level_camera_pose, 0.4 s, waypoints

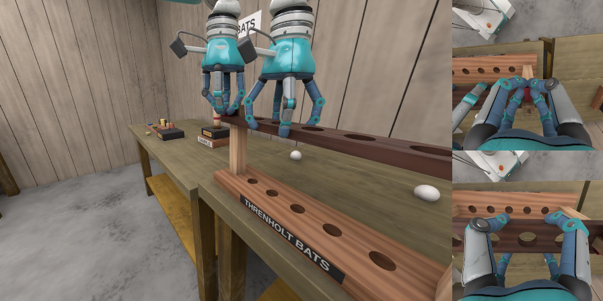R 96 56 289, 0 100 1, 16 -1 99, 80, tips 0 -45 123, 44 0 122, 0 49 123, -47 0 123. L -6 36 361, 0 100 1, -98 0 22, 8, tips 0 9 122, 9 0 121, 0 -13 122, -12 0 123. Base. Head 13 20. Camera 231, 0 34 94, 100 0 0
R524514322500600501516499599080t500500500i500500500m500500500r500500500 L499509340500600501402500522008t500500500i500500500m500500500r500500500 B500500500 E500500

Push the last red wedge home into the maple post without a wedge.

R522516321498600500509500600065t500526494i463500488m500458488r539500488 L502509343502600503403501522000t499492495i489500494m499525483r522500486
